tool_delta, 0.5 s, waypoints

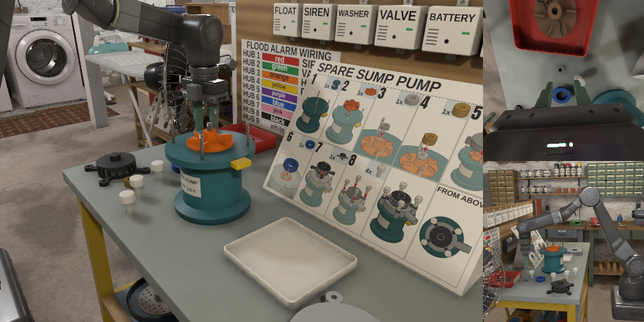R -88 304 884, 0 100 0, 77 0 -64, 40. Base. Camera 396, 0 41 91, 100 1 0

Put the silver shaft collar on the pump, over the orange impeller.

R510491557500501500500 B500500500
